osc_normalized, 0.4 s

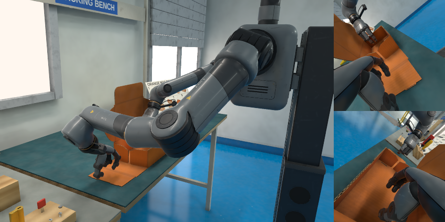R 510 -73 883, -1 -1 -100, 6 100 -1, 52, tips 17 13 124, 27 81 124, 6 81 124, -13 41 67. L 512 252 853, 0 -6 -100, -1 100 -6, 26, tips 17 -17 108, 27 -76 109, 6 -43 74, -13 -40 67. Base. Camera -16 931 1299, 39 -89 -24, -91 -41 4

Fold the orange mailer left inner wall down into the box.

[0.005, 0.020, -0.267, 0.000, 0.000, 0.000, -0.08, 0.000, 0.000, 0.000, 0.000, 0.000, 0.000, 0.000, 0.000, 0.000, 0.000, 0.000, 0.000, -0.003, -0.011, -0.110, -0.078, -0.005, 0.009, 0.44, 0.000, 0.000, 0.000, 0.000, 0.000, 0.000, 0.000, 0.000, 0.000, 0.000, 0.000, 0.000, 0.000, 0.000, 0.000]
